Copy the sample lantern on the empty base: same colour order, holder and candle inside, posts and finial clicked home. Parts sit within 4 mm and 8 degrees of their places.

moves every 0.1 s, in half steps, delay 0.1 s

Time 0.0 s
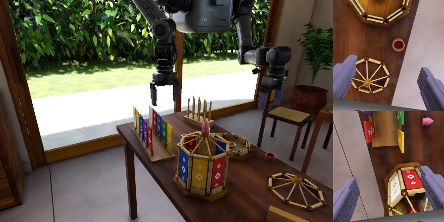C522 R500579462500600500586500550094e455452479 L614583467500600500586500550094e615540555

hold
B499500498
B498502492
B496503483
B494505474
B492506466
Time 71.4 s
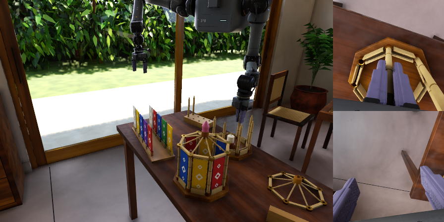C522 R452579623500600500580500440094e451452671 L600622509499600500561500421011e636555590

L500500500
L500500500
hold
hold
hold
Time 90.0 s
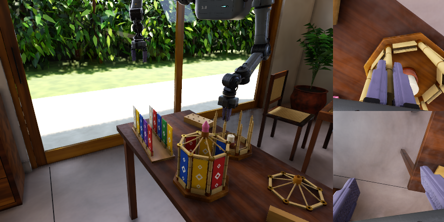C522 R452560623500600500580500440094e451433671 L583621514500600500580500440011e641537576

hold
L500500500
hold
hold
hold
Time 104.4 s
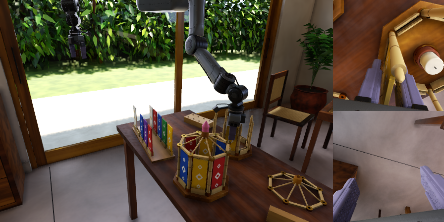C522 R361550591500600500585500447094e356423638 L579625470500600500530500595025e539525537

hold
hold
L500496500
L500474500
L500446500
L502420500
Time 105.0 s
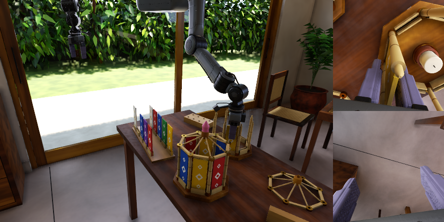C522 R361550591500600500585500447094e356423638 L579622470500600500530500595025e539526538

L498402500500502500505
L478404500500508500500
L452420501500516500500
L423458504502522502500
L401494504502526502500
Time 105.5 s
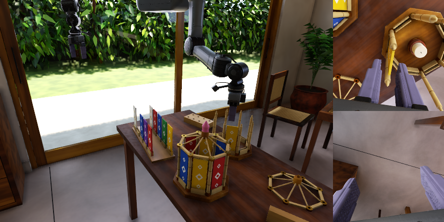C522 R361550591500600500585500447094e356423638 L574598470500600499536500593028e539527550

L389510503500528500500
L389514503500526500500
L393514501500526500500
L391512501500526500500
L393514503500526502500
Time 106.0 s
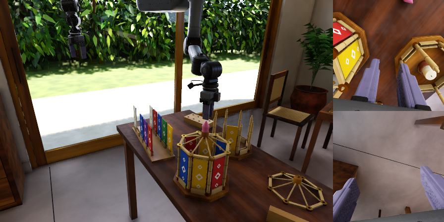C522 R361550591500600500585500447094e356423638 L545599470501600500558500581030e536528557

L393514503500528502500
L391512501500528500500
L393512501500526500500
L393512501500526502500
L391512503500526502500
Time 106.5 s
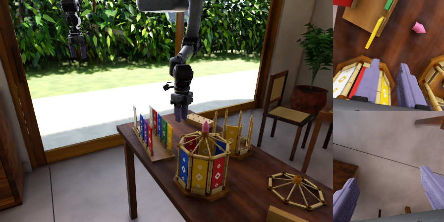C522 R361550591500600500585500447094e356423638 L515603471501600500577499564030e534527555

L391512503500526500500
L395512501500526500500
L413510501500522502500
L434508501500516502500
L466504501500510500500
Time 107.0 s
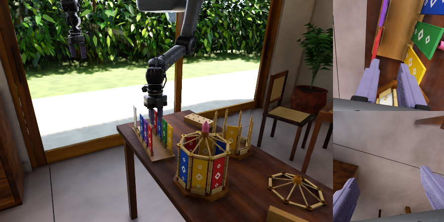C522 R361550591500600500585500447094e356423638 L487606471500600500590500544030e525526547

L490500499
hold
hold
L500522498
L501546494
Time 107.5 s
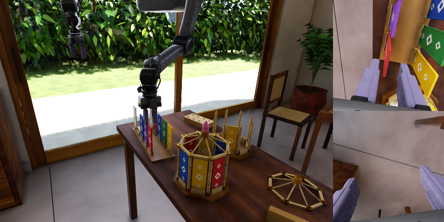C522 R361550591500600500585500447094e356423638 L483607471500600500592500540030e523525546

L500562496
L500568498
L500556502
L500536500500502502471
L500522500
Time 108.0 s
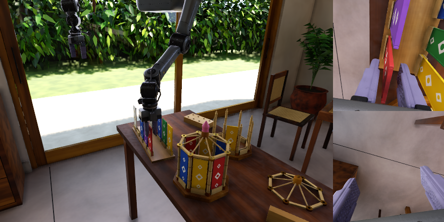C522 R361550591500600500585500447094e356423638 L483623471500600500592499540030e517523540

L502514500
L500506500
hold
hold
hold
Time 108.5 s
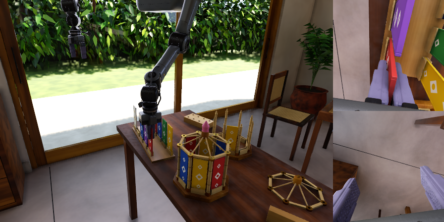C522 R361550591500600500585500447094e356423638 L483626471499600500592501539009e517522538

hold
L502482500
L502460500
L502434498500504498500
L506412499500510498500
L518400500500520500500
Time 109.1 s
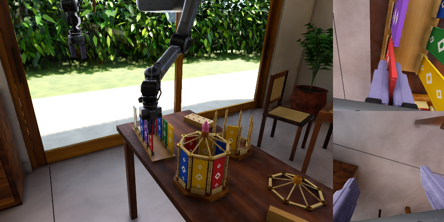C522 R361550591500600500585500447094e356423638 L483617471500600500593500538009e519524543

L532398501500530500500
L546402501502536500500
L556408500502538500500
L572426501502536500500
L588444501500536498500
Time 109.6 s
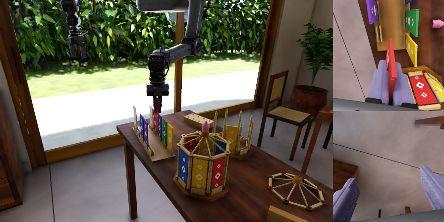C522 R361550591500600500585500447094e356423638 L493590471499600500599501511009e535527549

L600468500500536498500
L607486499500536500500
L608494501500536500500
L608496501500536498500
L609496499500534498500
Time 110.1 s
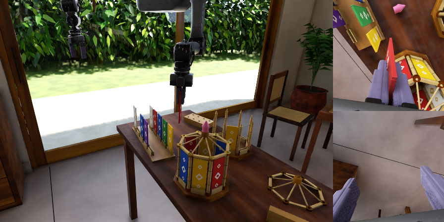C522 R361550591500600500585500447094e356423638 L520582471499600500597501477009e542528559

L609494499500534500500
L608494501500536498500
L608494501500536498500
L611496499500536498500
L608498501500536500500
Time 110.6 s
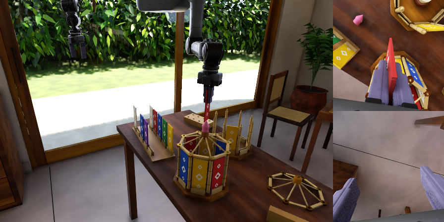C522 R361550591500600500585500447094e356423638 L550580471500600500584500445009e540528561

L609498499500534500500
L609498499500534498500
L609498499500536498500
L606500501500534498500
L588500501500528500500
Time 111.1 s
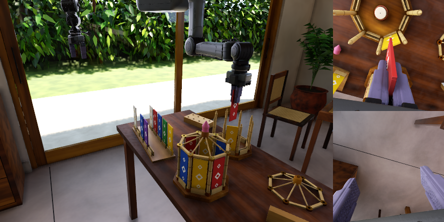C522 R361550591500600500585500447094e356423638 L581580472500600501561501420009e541528552

L566498501500522500500
L534498499498512498500
L512500501
L500502502500500500500
L500500500
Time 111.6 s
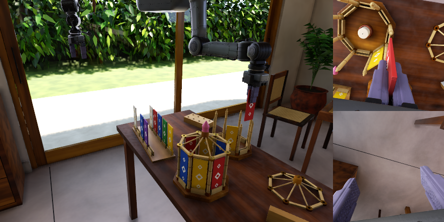C522 R361550591500600500585500447094e356423638 L596580472500600500546500411009e545527546

hold
L500504498
L496522498
L492544497
L494572497
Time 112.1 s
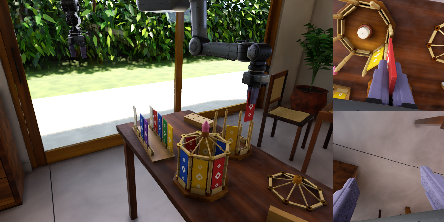C522 R361550591500600500585500447094e356423638 L595582471500600500546500411009e546527546

L498590498
L500596500
L500596500
L500592500
L500584500
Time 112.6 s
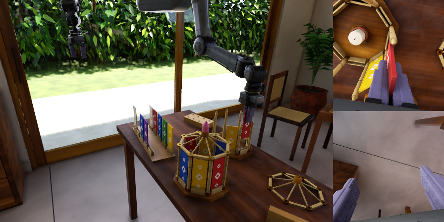C522 R361550591500600500585500447094e356423638 L595606471500600501546501411009e553526546

L500560500
L500536500
L500526498
L500524500
L500520500
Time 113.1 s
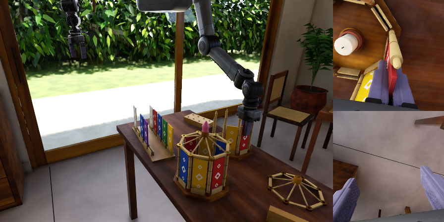C522 R361550591500600500585500447094e356423638 L595621471500600500546500411009e557525542

L500516500
L500510500
hold
hold
L500502502500502500516
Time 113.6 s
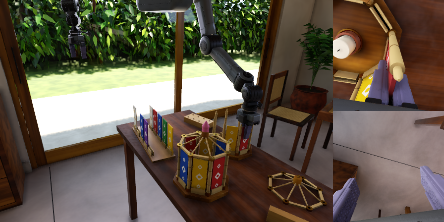C522 R361550591500600500585500447094e356423638 L595625471500600500547500411009e559524540

hold
hold
L500502500
hold
hold
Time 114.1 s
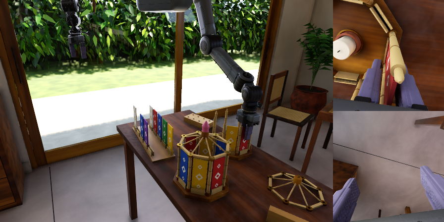C522 R361550591500600500585500447094e356423638 L595625471500600501546500411025e559524540

hold
L500472500
L500442500
L500418500
L500408500
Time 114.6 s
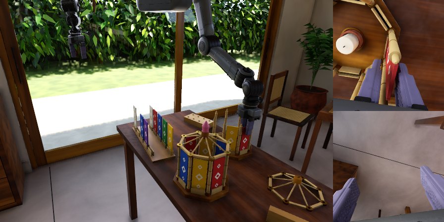C522 R361550591500600500585500447094e356423638 L595616471500600500546500411025e557525543

L500438502e490502517
L500480502e513498507
Le528496501
L502500498500500500500e530494499
L500500500e532492499
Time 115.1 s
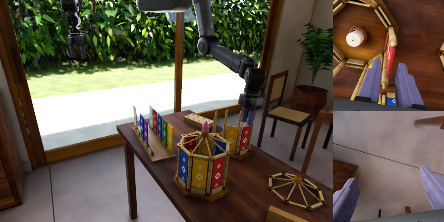C522 R361550591500600500585500447094e356423638 L595606471501600500546500411025e557526547

Le534490499
L489480505500494502505
L470446515500484502500
L445446531500474500500
L423476546500468500500
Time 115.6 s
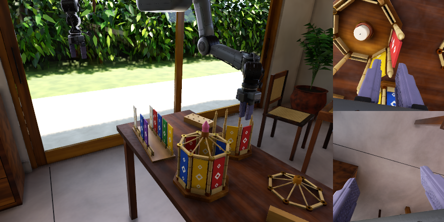C522 R361550591500600500585500447094e356423638 L590598473500600500553500415025e557526549

L410502555500466500500
L404510557502466500500
L404510555502466500500e470494573
L406510553500466502500e484490575
L406510555500466502500e492486576
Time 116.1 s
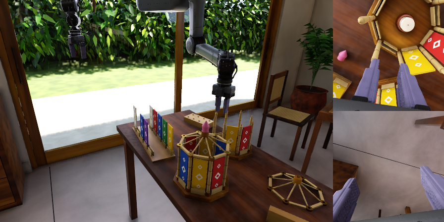C522 R361550591500600500585500447094e356423638 L565598488501600500577500437030e543527568

L406510555500466500500e502482575
L406510553500466500500e517480566
L406510553500466502500
L406510551500466502500
L404510553500466500500
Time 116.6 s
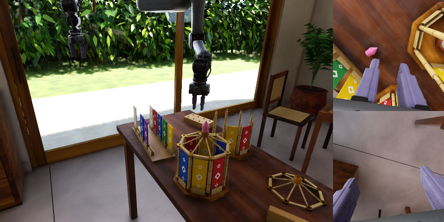C522 R361550591500600500585500447094e356423638 L539601503500600500594500465030e546522587

L404510555500466500500
L406510555500466502500
L404510555500466502500
L404510555500468500500
L406508553500468500500
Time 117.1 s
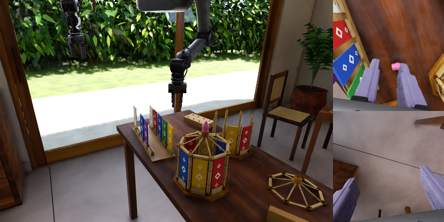C522 R361550591500600500585500447094e356423638 L513604518500600500600500498030e559519590

L406508553500466502500
L406510555500466502500
L406510555500466500500
L415508550500470500500
L430506539500476500500
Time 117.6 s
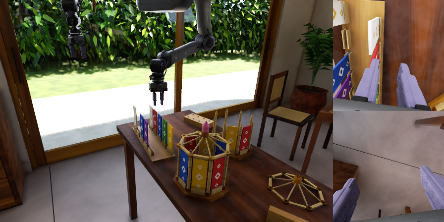C522 R361550591500600500585500447094e356423638 L487607532500600500595500530030e557523579

L455504526502484500500
L481500510
hold
L502500500500500500500
hold
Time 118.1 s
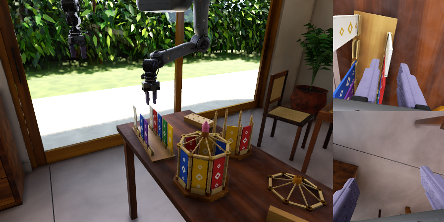C522 R361550591500600500585500447094e356423638 L479607537500600500592500539030e550525577

hold
L500522500500498500500
L498546500
L498562502
L500570500
L500556500
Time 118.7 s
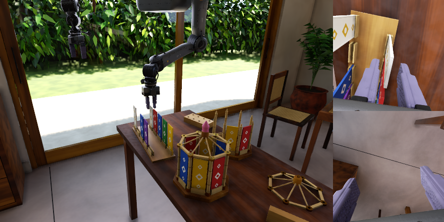C522 R361550591500600500585500447094e356423638 L479616537501600500592499540030e545524580

L500534502500500502471
L500522500
L502514500
L498506498
L500502500
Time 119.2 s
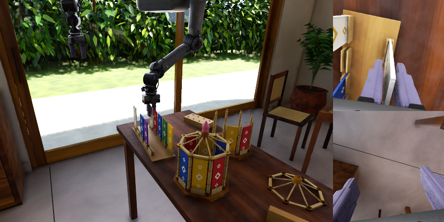C522 R361550591500600500585500447094e356423638 L479626537500600500592500540013e540524581

hold
hold
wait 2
L500484502
L500460500
L502430498498502500500
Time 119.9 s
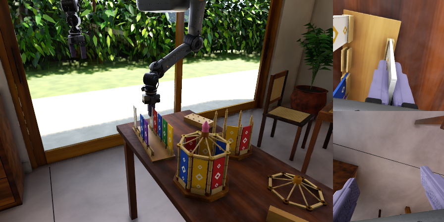C522 R361550591500600500585500447094e356423638 L478625537500600500592500540009e540524581

L502408496498506498500
L502396498500510498500e564508448
L502390498502512500500e569508418
L506390497502514500500
L511394495502514498500
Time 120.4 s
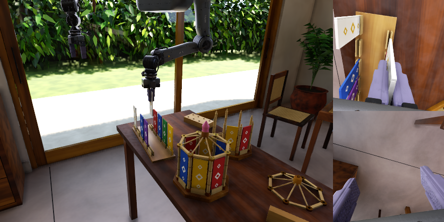C522 R361550591500600500585500447094e356423638 L479599537499600499594501534009e556525571

L529412489502514498500
L552436481502514498500
L575468471502514500500
L593490459500512500500
L601500458500512498500
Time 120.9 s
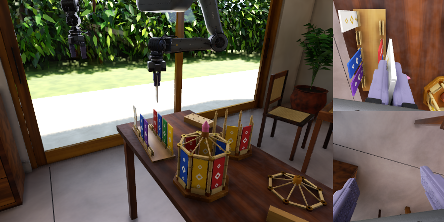C522 R361550590500600500585500447094e356423638 L490579532499600501598501521009e572522555

L601502454498514500500
L601502454498514500500
L605504456498512498500
L605502452498512498500
L605504454498514498500
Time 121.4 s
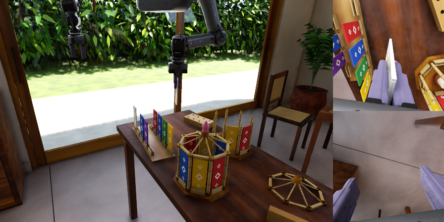C522 R361550591500600500585500447094e356423638 L518579521499600501600501509009e573516585

L605504456498514498500
L605502454498514498500
L605502456498512498500e433520483
L605504456500512498500e460524460
L605502456500514498500e471526447
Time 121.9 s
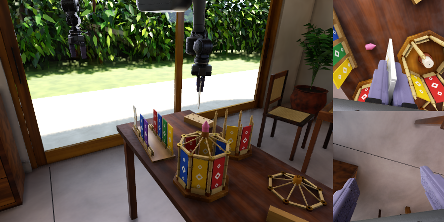C522 R361550591500600500585500447094e356423638 L546579509499600500600501496009e548518594

L603502456500514498500
L601502456500512498500
L603502456500512498500
L603500456500514498500
L603500456500514500500
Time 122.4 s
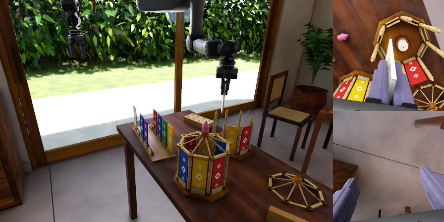C522 R361550591500600500585500447094e356423638 L575580497500600501599500484009e543525577

L603500456500514500500
L599500458498512498500
L582502466498510498500
L561502474500508500500
L534500485
